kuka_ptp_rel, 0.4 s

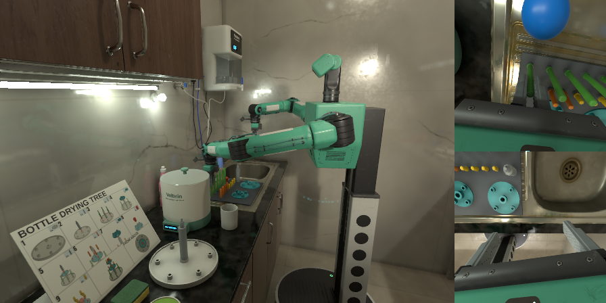R joints 125 77 -121 126 -82 88 -133, 437 -380 290, 0 0 -100, 0 -100 0, 110. L joints 79 4 -95 61 83 -79 48, 673 -47 94, 0 0 -100, -18 -98 0, 11. Torso joints 756. Base. Camera 356 1268 609, 16 -96 -23, -99 -16 -2

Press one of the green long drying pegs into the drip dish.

R: PTP_REL {A1 0.02, A2 0.02, A3 0.01, A4 0.05, A5 -0.01, A6 0.02, A7 0.03}
L: PTP_REL {A1 2.55, A2 1.29, A3 1.89, A4 2.91, A5 1.01, A6 -3.11, A7 1.09}
L: GRIP(0.0)
